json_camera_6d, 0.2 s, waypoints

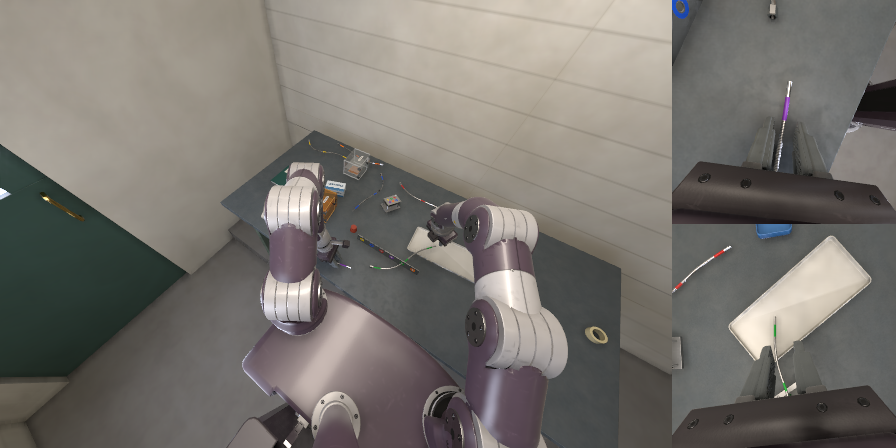R 395 58 855, 33 37 87, 47 74 -49, 26. L 4 163 962, 35 62 70, -37 78 -51, 26. Base. Camera 906, 0 -56 -83
{"right": {"position": [0.395, 0.058, 0.855], "rotation": [0.818, -0.570, -0.071, 0.470, 0.736, -0.488], "gripper": 0.026}, "left": {"position": [0.004, 0.163, 0.962], "rotation": [0.862, 0.080, -0.500, -0.368, 0.777, -0.511], "gripper": 0.026}, "base": [0.000, 0.000, 0.000]}

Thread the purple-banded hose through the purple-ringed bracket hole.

{"right": {"position": [0.395, 0.058, 0.855], "rotation": [0.818, -0.571, -0.071, 0.471, 0.736, -0.487], "gripper": 0.026}, "left": {"position": [0.004, 0.163, 0.962], "rotation": [0.862, 0.080, -0.500, -0.368, 0.777, -0.511], "gripper": 0.000}, "base": [0.000, 0.000, 0.000]}
